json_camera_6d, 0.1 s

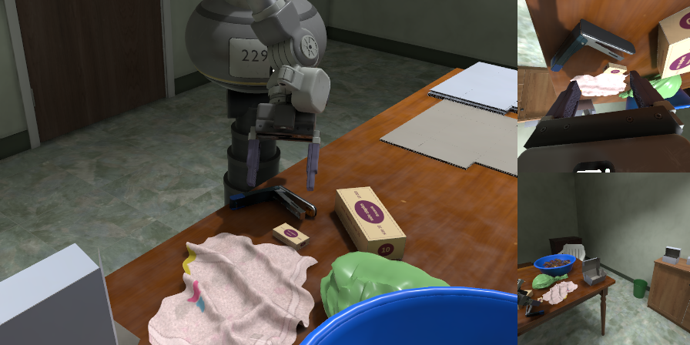R 36 13 956, -10 98 -19, 99 8 -14, 86. Camera 539, 2 -88 -48
{"arm": {"position": [0.036, 0.013, 0.956], "rotation": [0.123, 0.205, 0.971, 0.987, 0.075, -0.141], "gripper": 0.086}}

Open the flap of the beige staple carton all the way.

{"arm": {"position": [0.088, 0.015, 0.934], "rotation": [0.017, 0.225, 0.974, 1.000, 0.016, -0.021], "gripper": 0.077}}
